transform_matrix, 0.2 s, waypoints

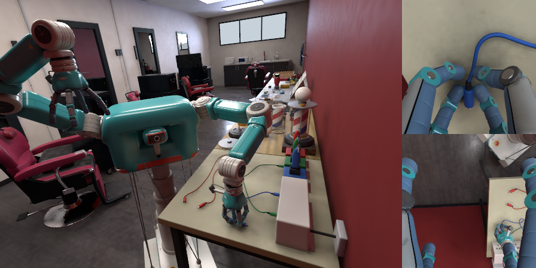R 364 -205 439, 0 0 -100, 0 100 0, 126, tips 0 -73 123, 72 0 123, 0 72 123, -72 0 123. L 512 210 13, 2 2 -100, -99 12 -2, 19, tips 0 16 124, 16 0 123, 0 -17 124, -16 0 124. Base. Camera 1017 -28 574, -90 25 -37, 30 95 -9
right matrix: -1.000 -0.001 -0.003 0.364 -0.001 1.000 -0.001 -0.205 0.003 -0.001 -1.000 0.439; gripper: 0.126; thumb: 0.000 -0.073 0.123; index: 0.072 0.000 0.123; middle: 0.000 0.072 0.123; ring: -0.072 0.000 0.123
left matrix: -0.117 -0.993 0.022 0.512 -0.993 0.117 0.022 0.210 -0.025 -0.019 -1.000 0.013; gripper: 0.019; thumb: 0.000 0.016 0.124; index: 0.016 0.000 0.123; middle: 0.000 -0.017 0.124; ring: -0.016 0.000 0.124
base: 0.000 0.000 0.000

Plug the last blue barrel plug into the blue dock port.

right matrix: -1.000 0.000 -0.001 0.365 0.000 1.000 0.000 -0.205 0.001 0.000 -1.000 0.439
left matrix: -0.119 -0.993 0.025 0.512 -0.992 0.120 0.024 0.211 -0.027 -0.022 -0.999 0.010; gripper: 0.000; thumb: 0.000 0.007 0.121; index: 0.005 0.000 0.120; middle: 0.000 -0.006 0.119; ring: -0.005 0.000 0.119
